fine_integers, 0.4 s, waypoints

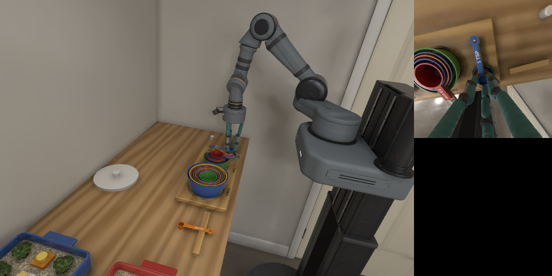R 403 -190 72, -4 0 -100, 52 -86 -2, 26. Base. Camera 315 812 608, 18 -88 -45, -97 -24 9
40316,-19037,7244,-30146,-8406,604,2580,0,0,0

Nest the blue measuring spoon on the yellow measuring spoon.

40274,-19104,6208,-30150,-8409,582,2040,-6,2,0
